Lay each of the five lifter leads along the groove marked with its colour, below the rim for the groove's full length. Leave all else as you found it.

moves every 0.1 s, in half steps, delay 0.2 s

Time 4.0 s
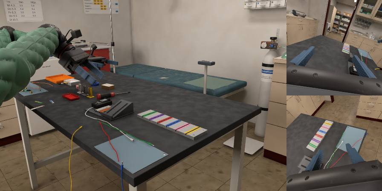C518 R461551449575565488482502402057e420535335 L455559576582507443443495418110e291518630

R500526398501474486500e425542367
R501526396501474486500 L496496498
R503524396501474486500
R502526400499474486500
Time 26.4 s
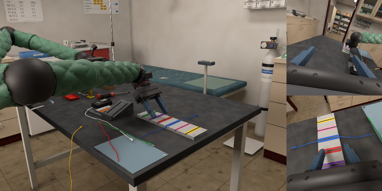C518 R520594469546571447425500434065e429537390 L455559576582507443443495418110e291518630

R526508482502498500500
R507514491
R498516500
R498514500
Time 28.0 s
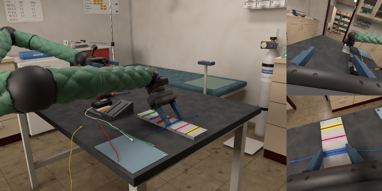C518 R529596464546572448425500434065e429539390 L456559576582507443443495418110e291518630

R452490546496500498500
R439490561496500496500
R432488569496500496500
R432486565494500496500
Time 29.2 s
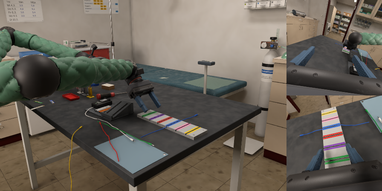C518 R508592486549567445425500434065e428535402 L455559576582507443443495418110e291518630

R485492420504490504460
R482492404505486506460
R478490398505486506500
R479490396505486506500
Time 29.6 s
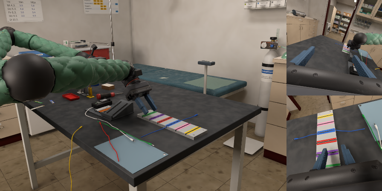C518 R505591472551570450430500429025e428533383 L455559576582507443443495418110e291518630

R478492398503486506500
R478492398503486506500
R478492398505486506500
R480490398505486506500e473494391
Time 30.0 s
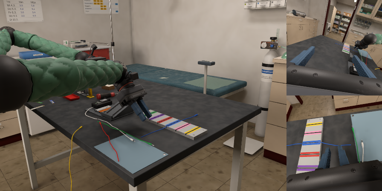C518 R501590451553573457438499422022e426530357 L455559576582507443443495418110e291518630

R483492414503488506500
R485492435504490504500
R491496467
R497496486
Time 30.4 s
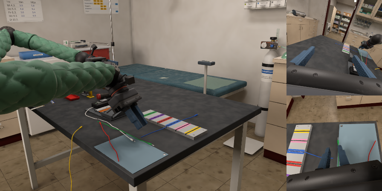C518 R497589434554576464445500417022e420529340 L455559576582507443443495418110e291518630

R498498500 L498496500
hold
hold
hold
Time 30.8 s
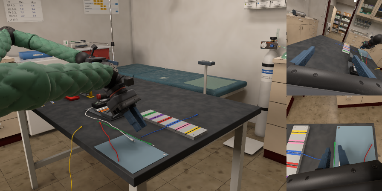C518 R497589432554577465446500416022e419529335 L455559576582507443443495418110e291518630

R507502493
R517510485
R530522478 L498498498
R536530475
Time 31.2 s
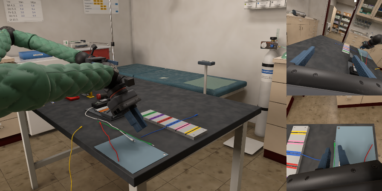C518 R498589431554577465446500416022e419529334 L455559576582507443443495418110e291518630

R530534478498500500500
R517534485
R505528492
R498522496
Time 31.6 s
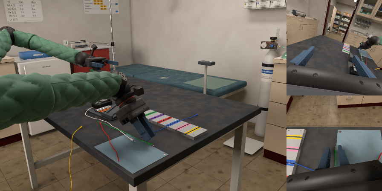C518 R505597426554577465446499416022e419534334 L455559576582507443443495418110e291518630

R498512498
hold
hold
R498500500502500500478
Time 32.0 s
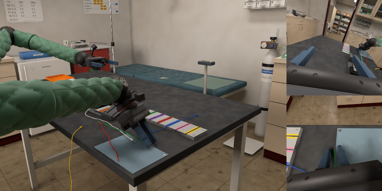C518 R505600426554576465446499416022e420536334 L455559576582507443443495418110e291518630

R498496500
hold
R498492500
R498478498500496500500
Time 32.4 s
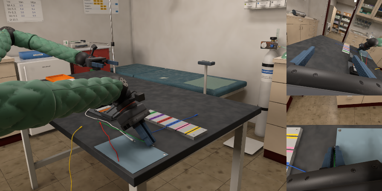C518 R505600426554577465446500416005e420536333 L455559576582507443443495418110e291519631

R498458498500490500500e496480500
R496432500500484500500e491466493
R496412506500480500500e487460489
R493400515502472500500e487460489
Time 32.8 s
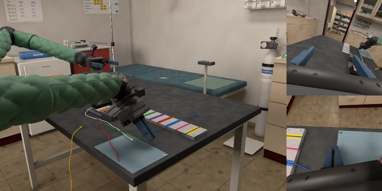C518 R505594426555577467450499413005e419534332 L455559576582507443443495418110e291519630

R488400527502466500500e487462491
R483406537500464500500
R480418543500464500500
R478422548500464500500 L498496500
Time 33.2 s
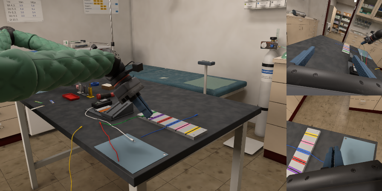C518 R503573432561577482472500404005e414522328 L455559576582507443443495418110e291519631

R478424548502462500500
R476428550502462500500
R476430548502462500500e497482508
R476434550500462500500
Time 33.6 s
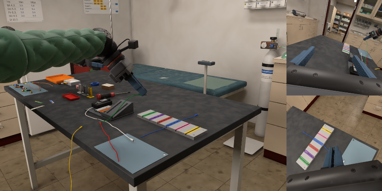C518 R499557442564577499498500400005e412518327 L455559576582507443443495418110e291518630

R476438552500462500500
R473444554500462500500
R473448554502462500500
R473454554502462500500
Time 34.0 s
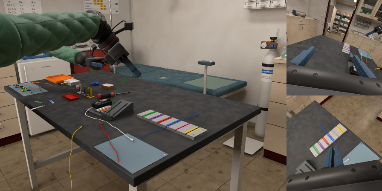C518 R494545453561577516525499403005e411514328 L455559576582507443443495418110e291518630

R471460556502462500500
R471464556500462498500
R471464556500464498500
R474470548500468500500
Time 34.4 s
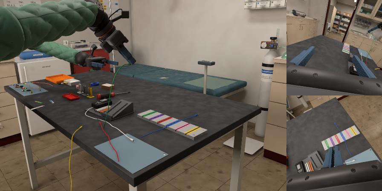C518 R489537465555577532551500414005e413515331 L455559576582507443443495418110e291518630

R479474540502474500500
R488486521502484500500
R494492505
Re503498510
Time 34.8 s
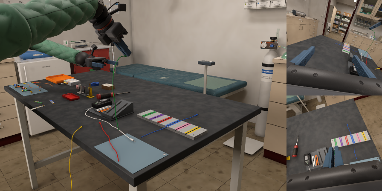C518 R486532474548577542566500424005e415516335 L455559576582507443443495418110e291518630

hold
hold
L498496498
hold
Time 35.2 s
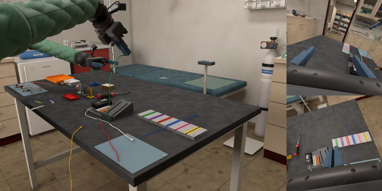C518 R485532474548577542566500425005e415515335 L455559576582507443443495418110e291518630

hold
R496498496
hold
hold
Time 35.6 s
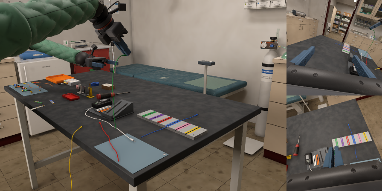C518 R486532474548577542566500425005e414515335 L455559576582507443443495418110e291518630

hold
hold
hold
hold
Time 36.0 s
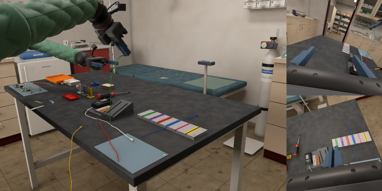C518 R485532473548577542566500425005e414515334 L455559576582507443443495418110e291518630

hold
hold
hold
R513506511
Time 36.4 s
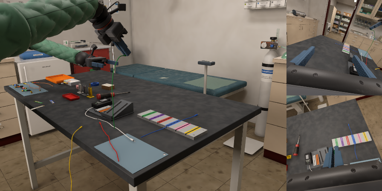C518 R485532473548577542566500425005e414515334 L455559576582507443443495418110e291518630

R528518526
R546534546
R560540555502500498500
R565546562502500496500
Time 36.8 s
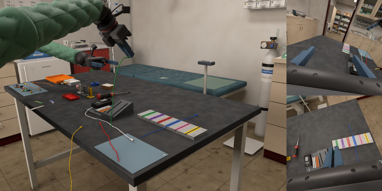C518 R491536479548577542566500425005e418518341 L455559576582507443443495418110e291518630

R567546560 L496496498
R567548562502500496500
R567548562
R565556560502502496500
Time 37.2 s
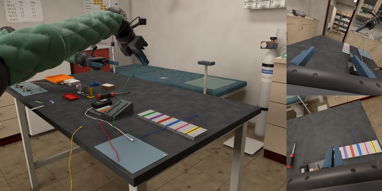C518 R506547492548576543566500425005e424524356 L455559576582507443443495418110e291518630

R562560555
R556568551502500496500
R550572546
R545582540
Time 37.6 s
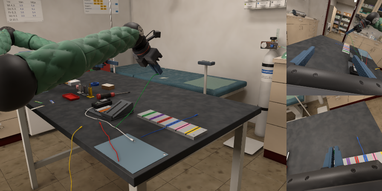C518 R518558503549575543566500425005e427531368 L455559576582507443443495418110e291518630

R537588533
R532594529
R530594527502502498500
R530584529
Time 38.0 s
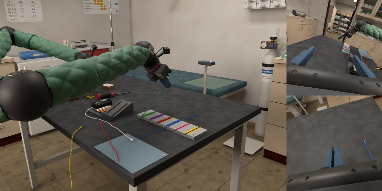C518 R529579512550575544566500425005e430544382 L455559576582507443443495418110e290518630

R530566527500500496500
R530550529
R530534529
R528524526
